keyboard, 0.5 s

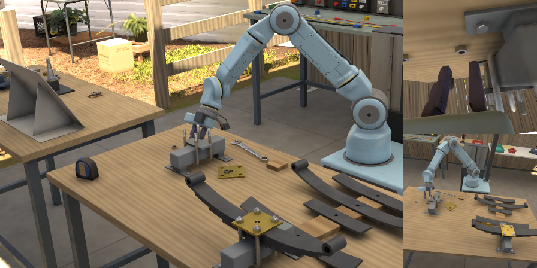R -65 778 1874, -38 82 -43, 75 0 -66, 26. Camera 824, -3 37 93, 100 7 0

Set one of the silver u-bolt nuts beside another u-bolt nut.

> a8 f15 s9
